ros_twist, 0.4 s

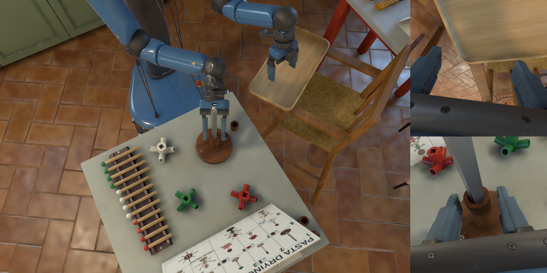R 637 -65 890, 76 -44 -49, -50 -87 0, 48. L 513 297 847, 26 -1 -97, -12 99 -4, 94. Base. Camera 980 -258 1859, -34 16 -93, 48 88 -3

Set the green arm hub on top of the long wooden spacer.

right_twist: {linear: {x: -0.081, y: 0.029, z: 0.038}, angular: {x: 0.00, y: 0.00, z: 0.00}}
right_gripper: {position: 0.048}
left_twist: {linear: {x: 0.000, y: 0.000, z: 0.000}, angular: {x: 0.00, y: 0.00, z: 0.00}}
left_gripper: {position: 0.094}
cmd_vel: {linear: {x: 0.000, y: 0.000}, angular: {z: 0.000}}
